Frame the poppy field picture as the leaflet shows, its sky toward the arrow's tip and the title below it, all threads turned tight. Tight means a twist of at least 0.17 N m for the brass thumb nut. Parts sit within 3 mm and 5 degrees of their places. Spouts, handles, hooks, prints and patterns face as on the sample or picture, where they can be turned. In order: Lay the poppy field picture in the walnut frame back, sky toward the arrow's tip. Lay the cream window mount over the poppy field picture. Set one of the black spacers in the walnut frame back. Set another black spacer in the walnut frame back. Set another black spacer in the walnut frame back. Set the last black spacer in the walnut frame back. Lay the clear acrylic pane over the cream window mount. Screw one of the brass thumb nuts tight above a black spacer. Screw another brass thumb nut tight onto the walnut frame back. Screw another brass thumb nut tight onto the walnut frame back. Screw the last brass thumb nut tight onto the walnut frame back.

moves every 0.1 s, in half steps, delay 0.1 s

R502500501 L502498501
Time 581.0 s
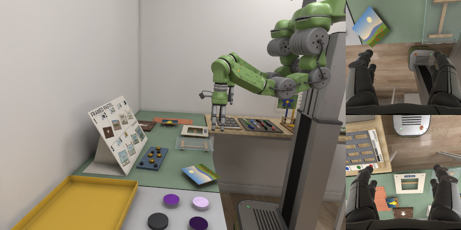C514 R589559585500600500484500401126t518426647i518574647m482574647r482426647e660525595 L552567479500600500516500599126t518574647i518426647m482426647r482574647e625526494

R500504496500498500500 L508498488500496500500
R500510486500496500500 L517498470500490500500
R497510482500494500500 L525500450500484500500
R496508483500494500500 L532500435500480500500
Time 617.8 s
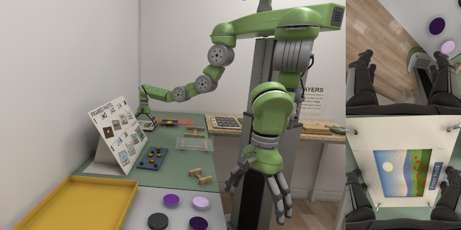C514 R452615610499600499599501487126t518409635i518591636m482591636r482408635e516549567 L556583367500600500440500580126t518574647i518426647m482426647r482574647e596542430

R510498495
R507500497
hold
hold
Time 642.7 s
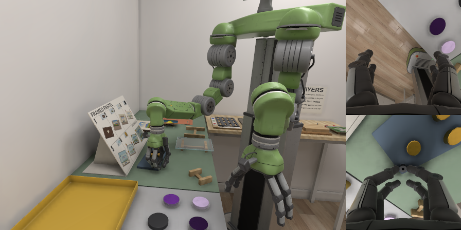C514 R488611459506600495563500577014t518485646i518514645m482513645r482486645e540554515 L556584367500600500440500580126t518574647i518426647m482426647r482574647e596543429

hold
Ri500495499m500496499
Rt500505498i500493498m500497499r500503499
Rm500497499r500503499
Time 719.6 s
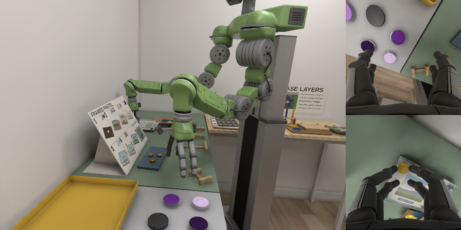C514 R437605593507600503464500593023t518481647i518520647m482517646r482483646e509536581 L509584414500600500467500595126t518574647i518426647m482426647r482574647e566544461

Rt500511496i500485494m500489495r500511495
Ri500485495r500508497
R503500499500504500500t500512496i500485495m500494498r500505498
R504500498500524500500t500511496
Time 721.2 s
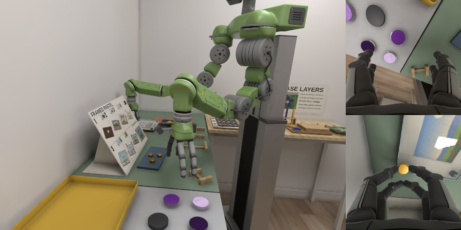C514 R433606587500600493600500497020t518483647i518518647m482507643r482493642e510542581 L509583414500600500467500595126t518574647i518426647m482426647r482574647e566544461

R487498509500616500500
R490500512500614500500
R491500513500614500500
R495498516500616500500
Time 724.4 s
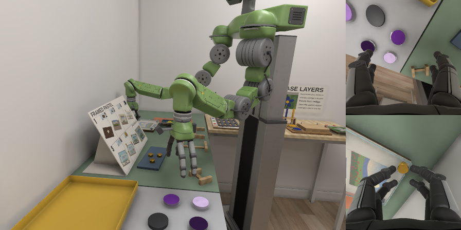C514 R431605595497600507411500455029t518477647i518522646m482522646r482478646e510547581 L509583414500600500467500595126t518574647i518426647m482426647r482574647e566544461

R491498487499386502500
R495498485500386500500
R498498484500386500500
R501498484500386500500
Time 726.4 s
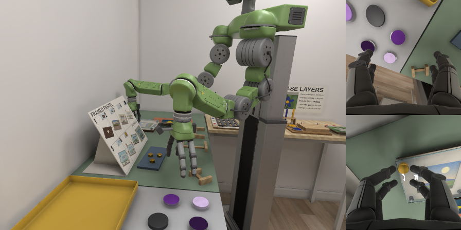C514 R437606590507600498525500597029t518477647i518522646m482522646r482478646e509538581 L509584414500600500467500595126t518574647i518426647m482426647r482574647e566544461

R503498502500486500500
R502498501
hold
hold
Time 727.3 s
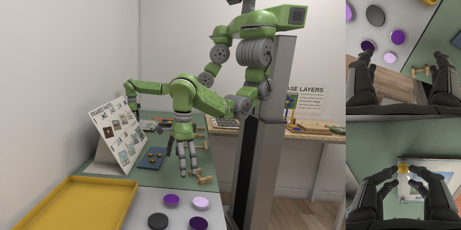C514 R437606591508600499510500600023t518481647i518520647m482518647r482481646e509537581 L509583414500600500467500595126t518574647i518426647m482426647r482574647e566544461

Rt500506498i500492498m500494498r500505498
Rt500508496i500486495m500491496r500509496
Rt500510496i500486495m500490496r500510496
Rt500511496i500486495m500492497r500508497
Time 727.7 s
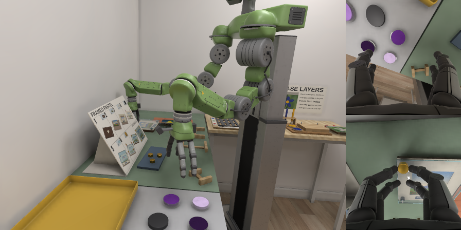C514 R437606591508600499510500600021t518482647i518519647m482513645r482485645e509537581 L509584414500600500467500595126t518574647i518426647m482426647r482574647e566544461

hold
R501498498500514500500
R502498494500538500500
R499498490500566500500
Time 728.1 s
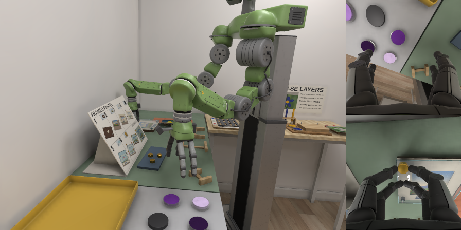C514 R437606591508600499513500599020t518482646i518518646m482506643r482493642e509537581 L509584414500600500467500595126t518574647i518426647m482426647r482574647e566544461

R496498488500592500500
R493498488502608501500
R490498489502612501500
R489498491500612500500
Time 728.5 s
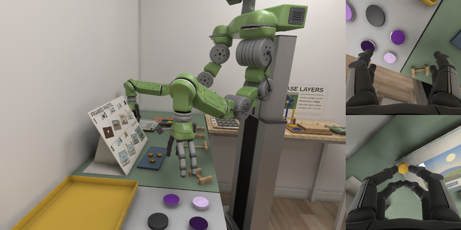C514 R436606589506600495567500574020t518482646i518518646m482506643r482493642e509540581 L509583414500600500467500595126t518574647i518426647m482426647r482574647e566544461

R487498494500614500500
R487498499500614500500
R486498500500614500500
R485498505500616500500
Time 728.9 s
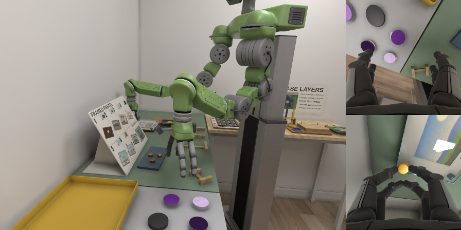C514 R433606587501600492600500504020t518483646i518518646m482506643r482493642e509543581 L509583414500600500467500595126t518574647i518426647m482426647r482574647e566544461

R488498507502614501500
R489498510502614501500
R491500513500614500500
R493498515500614500500
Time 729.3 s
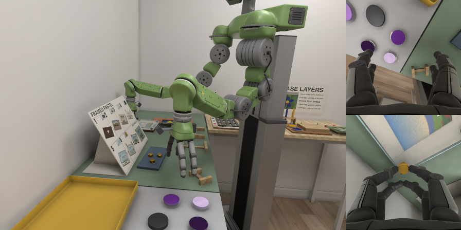C514 R430606588495600495571500430020t518483646i518518647m482506643r482493642e510545581 L509583414500600500467500595126t518574647i518426647m482426647r482574647e566544461

R497498515500614500500
R501498517502614501500
R504498517500614500500
R506498516500614500500
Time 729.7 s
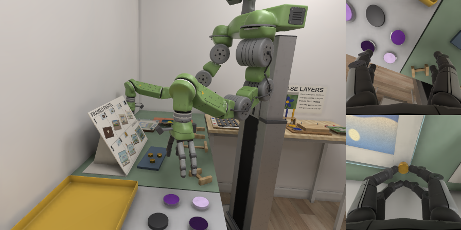C514 R429606592493600500498500400020t518483646i518518647m482506643r482493642e510547581 L509584414500600500467500595126t518574647i518426647m482426647r482574647e566544461

R509498515500614500500
R513498513500614500500
R515500510500614500500
R516500508500614500500
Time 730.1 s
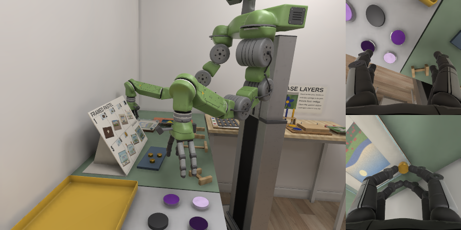C514 R430606595495600505426500432020t518483646i518518647m482506643r482493642e510548581 L509583414500600500467500595126t518574647i518426647m482426647r482574647e566544461

R518498505500614500500
R518498502500608500500
R516498498501600498500
R514498497501578498500t500505499i500493498m500499500r500501500
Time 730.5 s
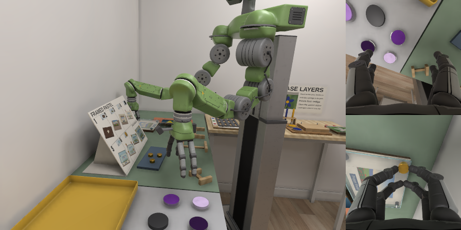C514 R433606596500600507400500506020t518483646i518518647m482506643r482493642e510548581 L509584414500600500467500595126t518574647i518426647m482426647r482574647e566544461

R508498498500548500500t500501500i500500501m500499500r500501500
R506498499500522500500t500499500i500501500m500501500r500499500
R503498499500508500500t500499500i500502500m500502500r500498500
Rt500498499i500502499m500503500r500497500
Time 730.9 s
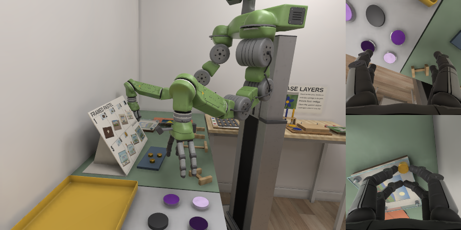C514 R435606595504600507410500544022t518481647i518520647m482507643r482492643e509548581 L509584414500600500467500595126t518574647i518426647m482426647r482574647e566544461

Rt500497499i500502499m500503500r500497500
Rt500496500i500503500m500504500r500496500
Rt500498500i500501500m500508501r500494501
R502498501500486500500m500509502r500492502
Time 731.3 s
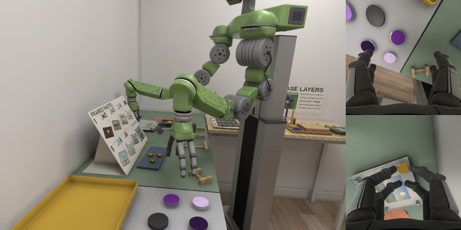C514 R435606595504600507411500545028t518478646i518522646m482510643r482489643e509548581 L509584414500600500467500595126t518574647i518426647m482426647r482574647e566544461

R498498503500462500500m500509503r500492503
R493498503500434500500r500494503
R489496502499408502500m500504502r500496502
R487498499499392502500
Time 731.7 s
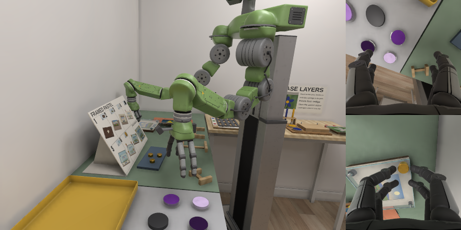C514 R434606596502600508402500521029t518478646i518523647m482520646r482480646e509548581 L509583414500600500467500595126t518574647i518426647m482426647r482574647e566544461

R487498499500386500500
R487498494500386500500m500501500r500499500
R488498490500384500500
R490498489500386500500
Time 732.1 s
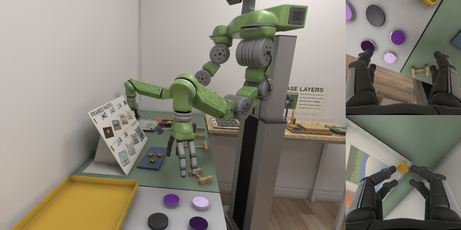C514 R431605595496600506416500446029t518478646i518523647m482522647r482478646e510547581 L509583414500600500467500595126t518574647i518426647m482426647r482574647e566544461

R493496486499386502500
R497498486499386502500
R501498484500384500500
R504498483500386500500
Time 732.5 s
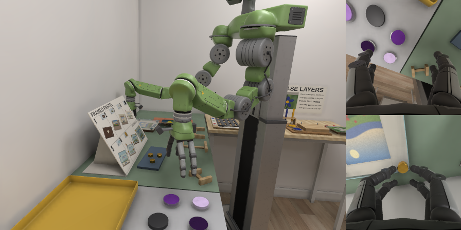C514 R429605593493600502473500404029t518478646i518523647m482522647r482478646e510547581 L509584414500600500467500595126t518574647i518426647m482426647r482574647e566544461

R505498484500386500500
R509498487499386502500
R510498488499384502500
R514498490500386500500
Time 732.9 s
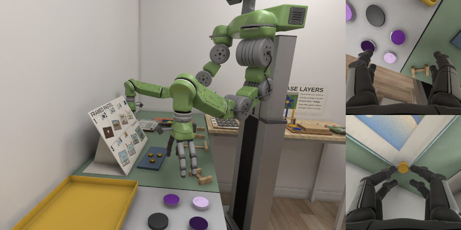C514 R429605589494600495560500420029t518478646i518523647m482522647r482478646e510546581 L509584414500600500467500595126t518574647i518426647m482426647r482574647e566544461

R517498492500386500500
R518498495500386500500
R518498497500386500500
R518496502500384500500
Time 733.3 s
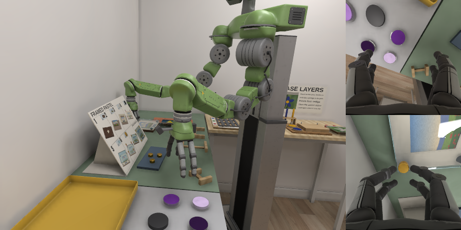C514 R432605587499600492599500489029t518478646i518523647m482522647r482478646e509544581 L509584414500600500467500595126t518574647i518426647m482426647r482574647e566544461

R518498505500384500500
R516498508500390500500
R513498509500398500500
R509498508499422502500
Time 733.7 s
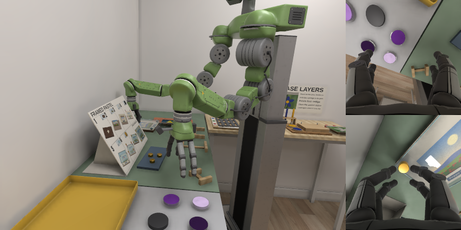C514 R436605588505600495577500564029t518478646i518523647m482522647r482478646e509541581 L509584414500600500467500595126t518574647i518426647m482426647r482574647e566544461

R506498506500452500500
R504498505500478500500
hold
hold
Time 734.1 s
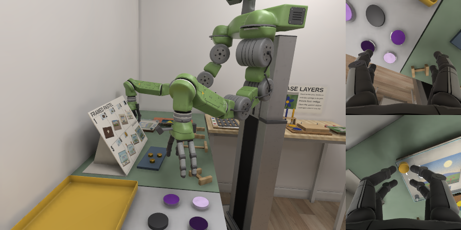C514 R436605589507600497546500589029t518478646i518523647m482522647r482478646e509539581 L509583414500600500467500595126t518574647i518426647m482426647r482574647e566544461

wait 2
R504500500t500502500i500497500m500497500r500502500
Rt500504500i500495500m500495500r500505500
Rt500504500i500495500
Rt500504500i500495500m500495500r500505500
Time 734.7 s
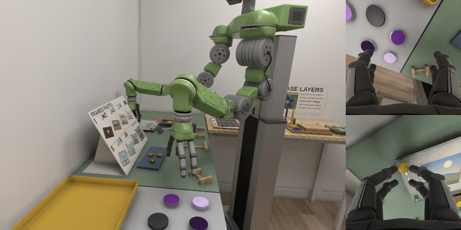C514 R437605589507600497546500589023t518480646i518520647m482519647r482480647e509540581 L509583414500600500467500595126t518574647i518426647m482426647r482574647e566544461

Rt501500500i500499500m500499500r500502500
Rt500509497i500486495m500487495r500513495
Rt500518492i500473487m500475488r500524488
Rt500523489i500467482m500471484r500529484
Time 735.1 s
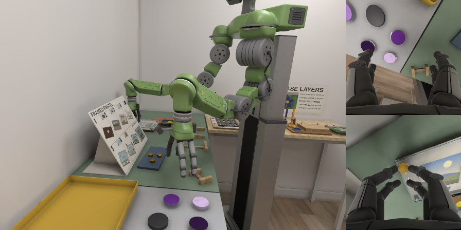C514 R437605589507600497546500589021t519482646i518518647m482515646r482486646e509540581 L509583414500600500467500595126t518574647i518426647m482426647r482574647e566544461

Rt500516492i500475488m500485492r500515492
Rt500513494i500477489m500486493r500514493
Rt500513495r500514494
Rt500512495i500478490m500487494r500513494
Rt500511496i500480491m500488495r500511495
Rt500512494i500477489m500486493r500513493
R503508499t500517492i500471485m500480489r500520489
R503512499498504499500t500518491i500470484m500479487r500521488
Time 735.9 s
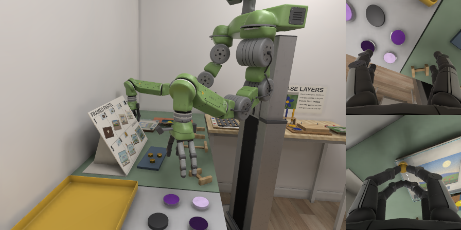C514 R437604590506600497546500589010t518488644i518514645m482505643r482494642e509540581 L509583414500600500467500595126t518574647i518426647m482426647r482574647e566544461

R502516497498526499500i500469483m500478487r500522487
R500518493499554497500t500519490i500468482m500477486r500523486
R495518490499586497500t500520490i500467482
R490518489499608497500
